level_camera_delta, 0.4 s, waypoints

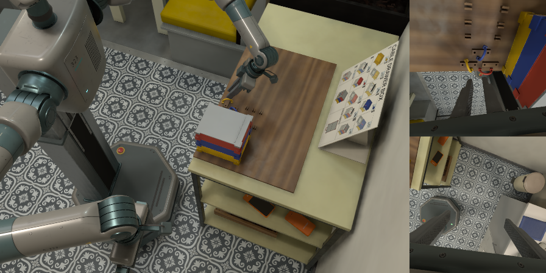R -198 978 234, 0 100 0, -20 0 -98, 128. L 50 1324 953, -48 88 5, -19 -5 -98, 22. Base. Camera 1439, -4 87 49, 100 4 0

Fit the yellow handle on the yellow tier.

R500500500 L511531523506480505500 B500500500
